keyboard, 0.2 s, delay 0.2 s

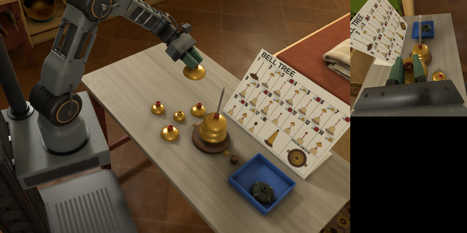R 131 718 909, 73 43 -54, -59 0 -81, 21. Base. Camera 1734, 6 74 67, 100 -8 0

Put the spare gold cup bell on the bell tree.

> d21 r29 s28 e1 x10
